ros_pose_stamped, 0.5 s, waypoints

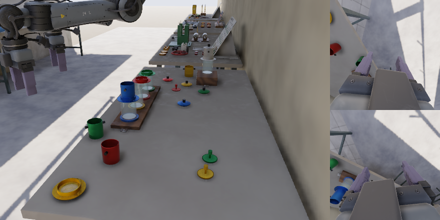R 463 6 186, 0 0 -100, 0 -100 0, 94. L 632 241 192, 0 0 -100, 25 -97 0, 68. Base. Camera 741 1133 469, -53 -74 -41, -81 59 0
right_pose: {position: {x: 0.4629, y: 0.0057, z: 0.1863}, orientation: {x: -1.000, y: 0.000, z: 0.000, w: 0.000}}
right_gripper: {position: 0.0940}
left_pose: {position: {x: 0.6317, y: 0.2413, z: 0.1916}, orientation: {x: 0.992, y: 0.124, z: -0.001, w: 0.001}}
left_gripper: {position: 0.0678}
base: {forward: 0.0000, left: 0.0000, turn_left: 0.000}

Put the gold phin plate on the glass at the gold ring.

right_pose: {position: {x: 0.4633, y: 0.0061, z: 0.0961}, orientation: {x: -1.000, y: 0.000, z: 0.000, w: 0.000}}
left_pose: {position: {x: 0.6317, y: 0.2443, z: 0.1016}, orientation: {x: 0.992, y: 0.126, z: 0.001, w: 0.000}}
base: {forward: 0.0004, left: 0.0005, turn_left: 0.000}
